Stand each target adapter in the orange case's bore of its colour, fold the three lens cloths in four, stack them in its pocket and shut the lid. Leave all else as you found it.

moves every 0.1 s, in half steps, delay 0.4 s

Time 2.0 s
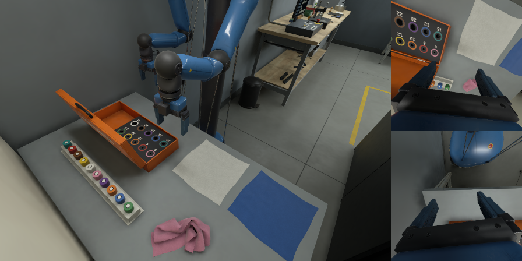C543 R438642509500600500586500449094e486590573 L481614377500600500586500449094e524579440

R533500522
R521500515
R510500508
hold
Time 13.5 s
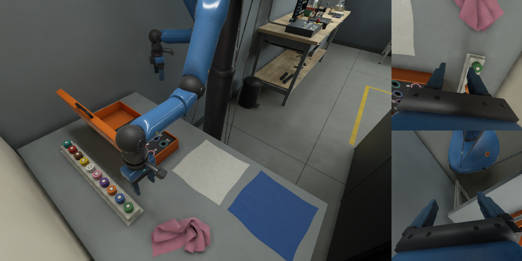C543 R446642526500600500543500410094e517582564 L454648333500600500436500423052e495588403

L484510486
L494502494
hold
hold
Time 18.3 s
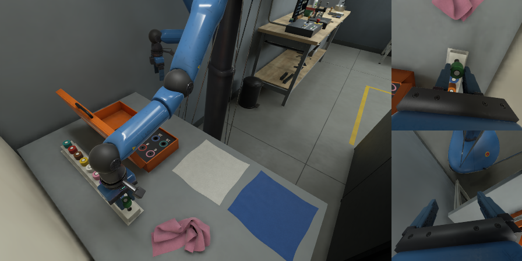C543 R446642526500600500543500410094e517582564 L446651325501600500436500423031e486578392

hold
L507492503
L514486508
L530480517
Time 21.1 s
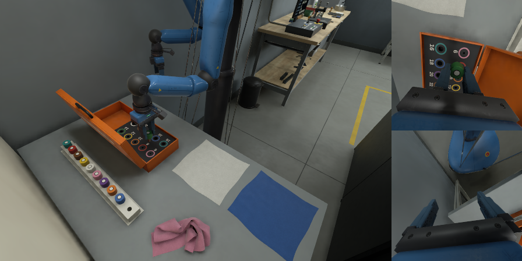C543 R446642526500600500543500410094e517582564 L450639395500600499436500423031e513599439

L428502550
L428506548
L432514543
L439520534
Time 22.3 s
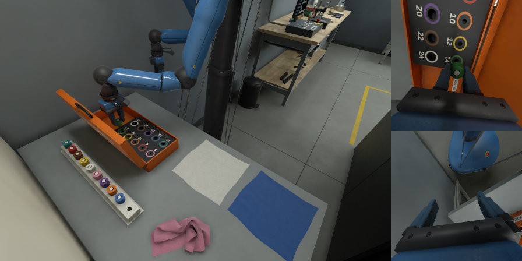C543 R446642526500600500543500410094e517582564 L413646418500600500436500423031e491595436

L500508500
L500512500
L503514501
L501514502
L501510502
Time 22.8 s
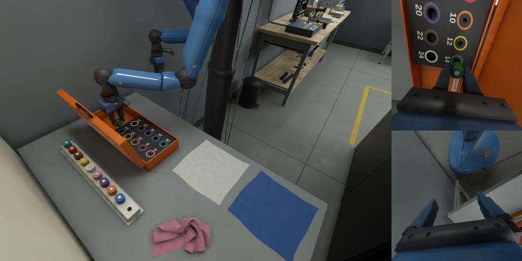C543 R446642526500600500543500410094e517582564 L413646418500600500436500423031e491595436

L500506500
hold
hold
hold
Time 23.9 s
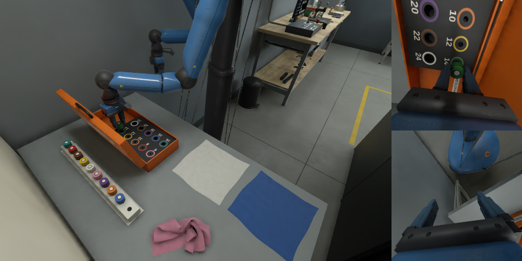C543 R446642526500600500543500410094e517582564 L413650418500600500436500423031e491595436

L501506502
L500508500
L500508500
L500508500
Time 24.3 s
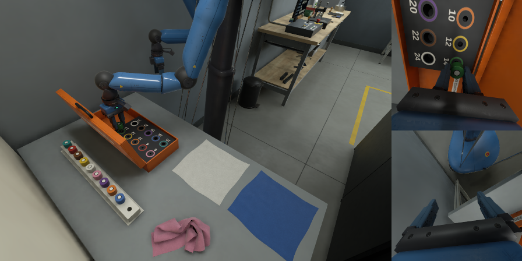C543 R446642526500600500543500410094e517582564 L413651418500600500436500423031e491595436

L500510500
L500510500
L500508500
L500508500
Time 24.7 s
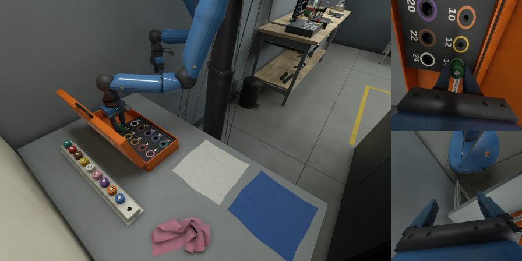C543 R446642526500600500543500410094e517582564 L413653418500600500436500423031e491595436

L500508500
L500508500
L500506500
hold
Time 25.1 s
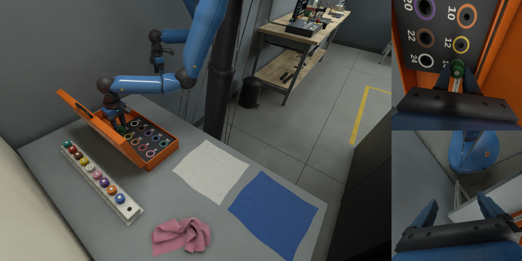C543 R446642526500600500543500410094e517582564 L413655418500600500436500423031e491595436

hold
hold
L500500500500500500514
hold
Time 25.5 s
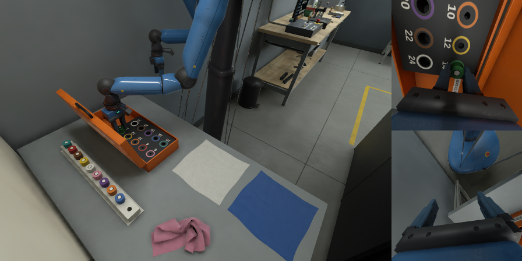C543 R446642526500600500543500410094e517582564 L413657418500600500436500423031e491595436

hold
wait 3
L503494501
L503486501
L504472500
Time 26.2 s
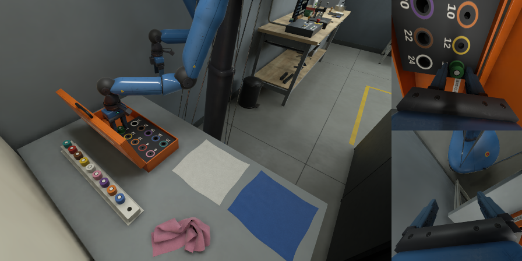C543 R446642526500600500543500410094e517582564 L413657418500600500436500423045e491595436

L510456496
L524450490
L547454480
L563462472
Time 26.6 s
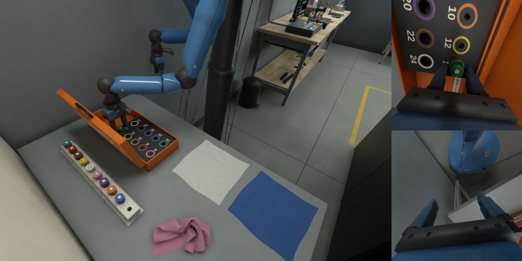C543 R446642526500600500543500410094e517582564 L414653418500600500436500423045e492595436

L572472464
L575482458
L572490452
L568496447
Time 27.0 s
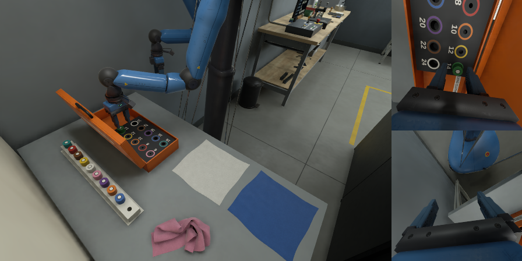C543 R446642526500600500543500410094e517582564 L423644414500600500436500423045e499597436

L569500445
L570500442
L570500442
L568500443
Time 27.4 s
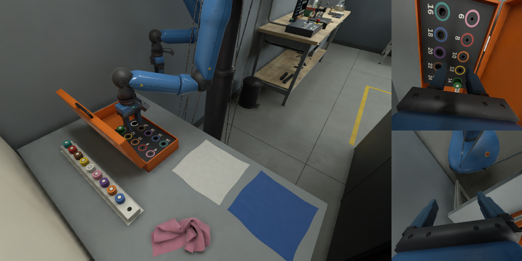C543 R446642526500600500543500410094e517582564 L439641404500600500436500423045e509598438

L568500443
L566500440
L562502437
L556504432
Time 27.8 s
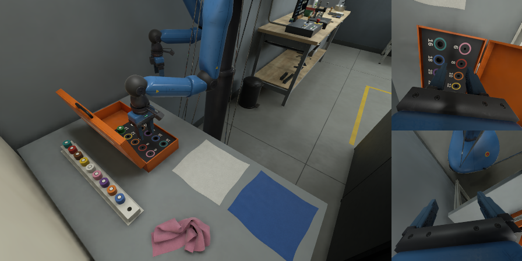C543 R446642526500600500543500410094e517582564 L456641389499600500436500423045e515599440

L548504427
L536504423
L522506422
L500506425
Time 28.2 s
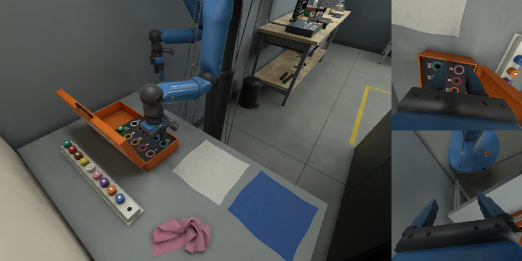C543 R446642526500600500543500410094e517582564 L468641377499600500436500423045e515599440

L473506427
L454506430
L445506431
L443508432
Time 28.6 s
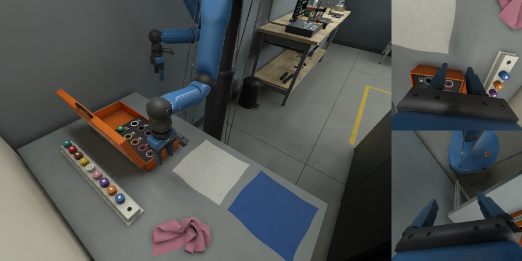C543 R446642526500600500543500410094e517582564 L473643361500600500436500423045e510598430

L443506432
L442506435
L439508441
L436512458
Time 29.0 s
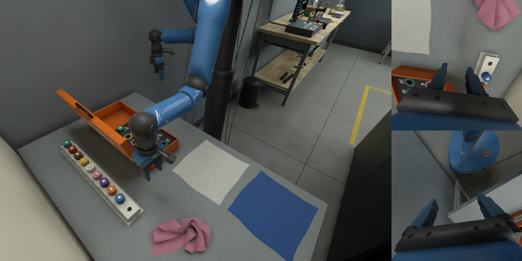C543 R446642526500600500543500410094e517582564 L462645345500600500436500423045e501593414

L430516483
L435522498
L451530505
L468530506
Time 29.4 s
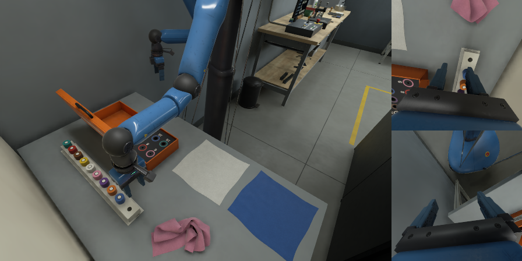C543 R446642526500600500543500410094e517582564 L448647332500600500436500423045e490584400

L484522505
L494514502
hold
hold
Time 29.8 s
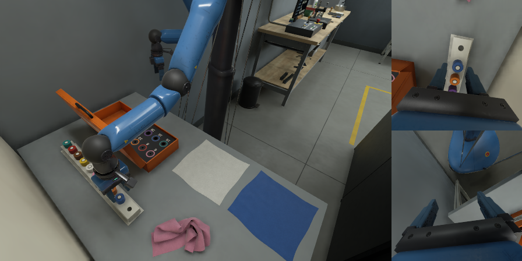C543 R446642526500600500543500410094e517582564 L437653333500600500436500423045e483579396

hold
hold
L500502500
L500506500
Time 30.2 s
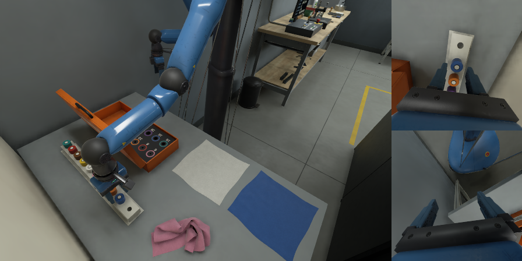C543 R446642526500600500543500410094e517582564 L436655333500600500436500423045e482579396

L500514500
L500520500
L500522500
L500522500
L501516502
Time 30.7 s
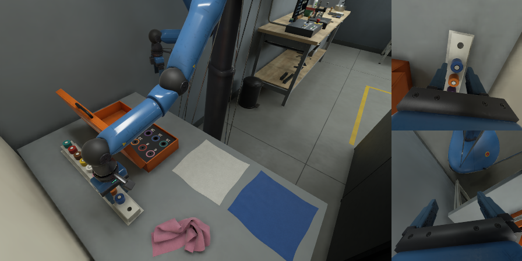C543 R446642526500600500543500410094e517582564 L436657333500600500436500423045e482578395

L503508501
L502504499
hold
hold
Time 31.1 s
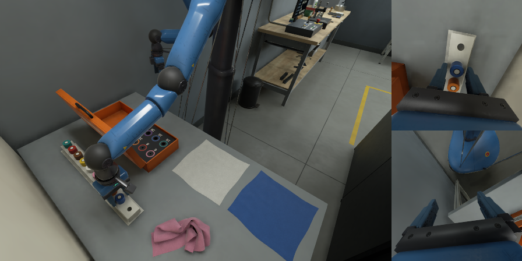C543 R446642526500600500543500410094e517582564 L436661333500600500436500423045e481577394

L500498500500500500460
L498498501500500500460
L498500501500500500460
L500500500500500500463
hold
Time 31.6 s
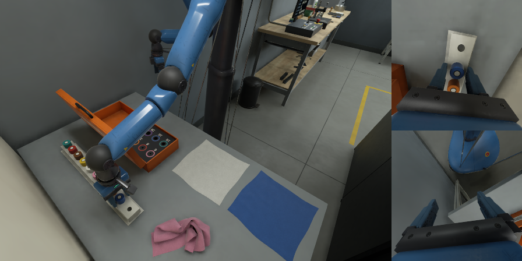C543 R446642526500600500543500410094e517582564 L436662333500600500436500423045e481576394

hold
hold
hold
hold
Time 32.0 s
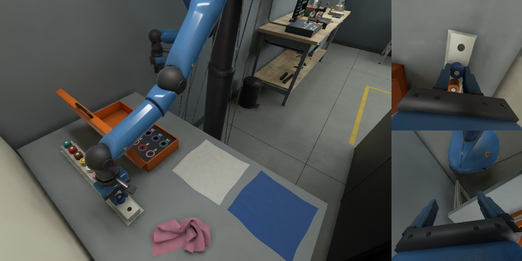C543 R446642526500600500543500410094e517582564 L436662333500600500436500423031e481576394

hold
L500494500
L500484500
L500472500
L501460502
L506446501
L513438499
L537450495
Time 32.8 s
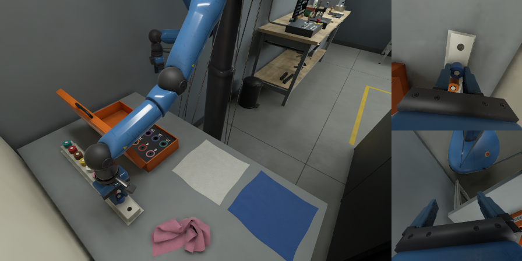C543 R446642526500600500543500410094e517582564 L436659333500600500436500423031e482578395

L558464494
L569478511
L569486530
L563492550
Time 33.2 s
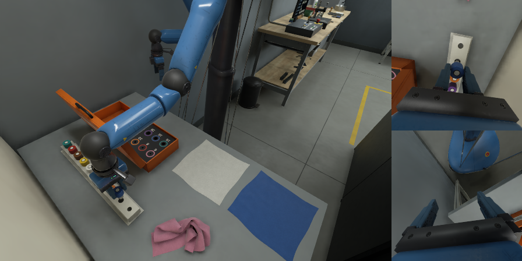C543 R446642526500600500543500410094e517582564 L440647332500600499436499423031e486581398

L557492564
L555494569
L554496567
L556496566
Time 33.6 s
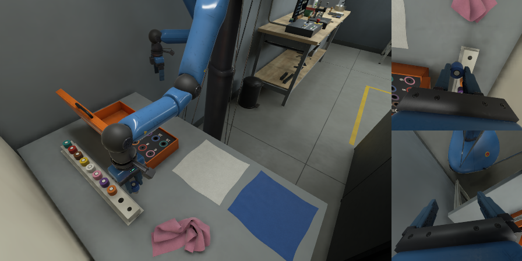C543 R446642526500600500543500410094e517582564 L454643338500600500436499423031e496589407

L556496566
L550496568
L542494570
L520494577
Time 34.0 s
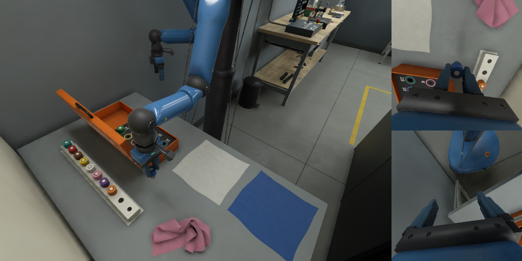C543 R446642526500600500543500410094e517582564 L467642353500600499436499423031e506596422

L496494580
L484496583
L480496584
L477496583
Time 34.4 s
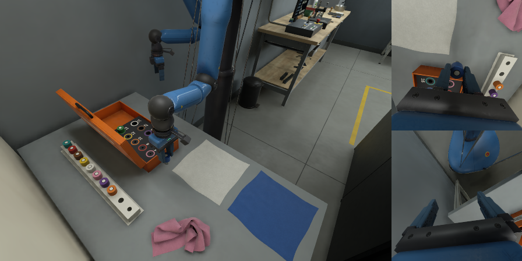C543 R447642526500600500543500410094e517582564 L475641369500600499436499423031e514599437

L472496579
L460498575
L448500568
L447506559
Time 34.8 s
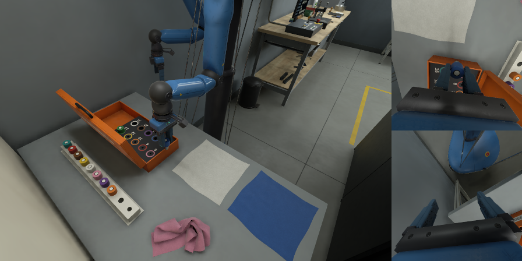C543 R446642526500600500543500410094e517582564 L470640390500600499436500423031e522598448

L451512550
L465522531
L482532516
L493534507
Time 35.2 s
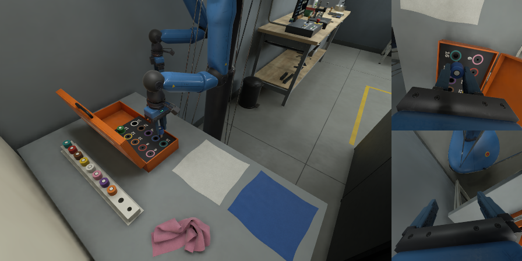C543 R446642526500600500543500410094e517582564 L462640403500600499436500423031e526598448

L497532502
L498522501
L500512500
L500506500
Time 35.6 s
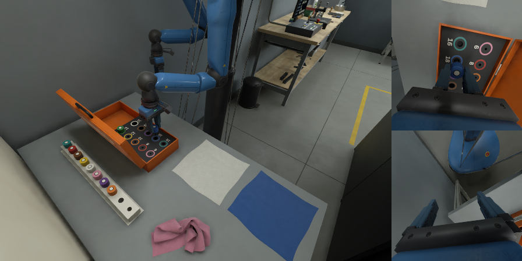C543 R446642526500600500543500410094e517582564 L457647408500600500436500423031e526598447

hold
hold
hold
hold
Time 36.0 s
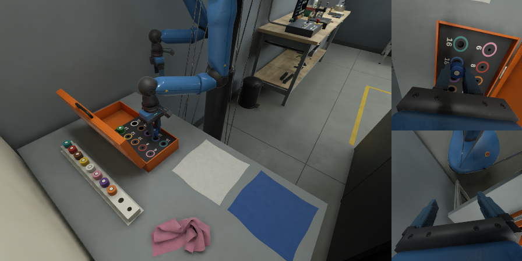C543 R446642526500600500543500410094e517582564 L456650408500600500436500423031e526598447

L499500498
hold
L500502500
hold
L500504500
L500504500
L500506500
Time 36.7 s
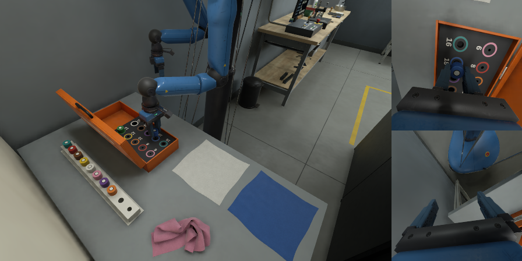C543 R446642526500600500543500410094e517582564 L456650408500600500436500423031e526598447

L500508500
L500508500
L500508500
L500510500
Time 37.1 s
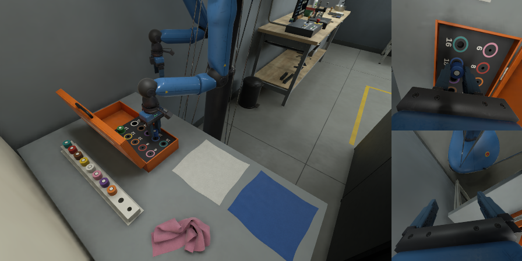C543 R446642526500600500543500410094e517582564 L456651408500600500436500423031e526598447

L500510500
L501508502
L501508502
L500508500
